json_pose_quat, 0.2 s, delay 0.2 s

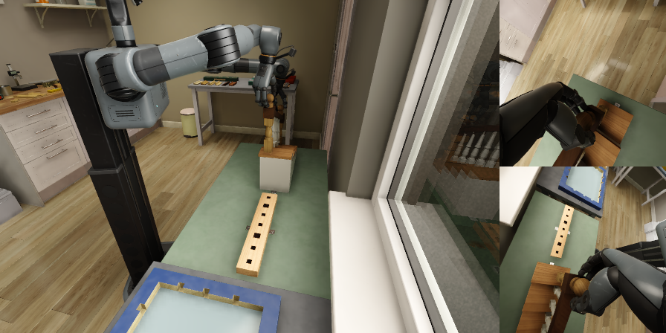R 547 48 430, 27 39 -88, -62 -62 -47, 45, tips 17 16 124, 26 77 125, 6 78 125, -13 40 66. L 665 394 281, 29 -38 -88, 64 -60 47, 45, tips 17 -16 123, 26 -77 125, 6 -78 125, -13 -40 67. Base. Camera 391 -958 703, 6 86 -50, 100 -8 -2
{"right": {"position": [0.547, 0.048, 0.430], "rotation": [0.241, -0.899, 0.361, -0.053], "gripper": 0.045, "thumb": [0.017, 0.016, 0.124], "index": [0.026, 0.077, 0.125], "middle": [0.006, 0.078, 0.125], "ring": [-0.013, 0.040, 0.066]}, "left": {"position": [0.665, 0.394, 0.281], "rotation": [0.240, 0.893, 0.376, 0.061], "gripper": 0.045, "thumb": [0.017, -0.016, 0.123], "index": [0.026, -0.077, 0.125], "middle": [0.006, -0.078, 0.125], "ring": [-0.013, -0.040, 0.067]}, "base": [0.000, 0.000, 0.000]}

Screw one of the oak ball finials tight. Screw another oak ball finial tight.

{"right": {"position": [0.548, 0.047, 0.430], "rotation": [0.237, -0.897, 0.369, -0.057], "gripper": 0.029, "thumb": [0.017, 0.024, 0.124], "index": [0.025, 0.067, 0.125], "middle": [0.006, 0.069, 0.125]}, "left": {"position": [0.666, 0.394, 0.282], "rotation": [0.240, 0.896, 0.370, 0.056], "gripper": 0.031, "thumb": [0.017, -0.023, 0.123], "index": [0.026, -0.069, 0.125], "middle": [0.006, -0.069, 0.125]}}
